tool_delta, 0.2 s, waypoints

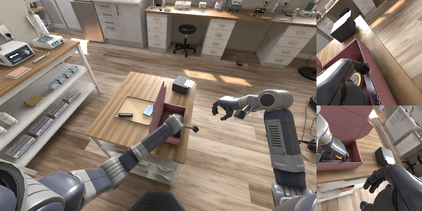R 294 507 362, 0 100 0, -52 0 86, 24, tips 15 27 124, 24 66 126, 6 67 125, -10 40 66, -21 39 60. L 109 689 401, 0 100 0, -27 0 -96, 96, tips 15 13 123, 24 -105 124, 7 -106 126, -10 -41 62, -21 -40 56. Base. Head 4 50. Camera 1510, 0 77 64, 100 0 0

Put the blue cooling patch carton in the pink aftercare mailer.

R500500500500500501499t500500500i500500500m500500500r500500500l500500500 L500500496500500501500t500499500i500499500m500500500r500500504l500500502 B500500500 E499500
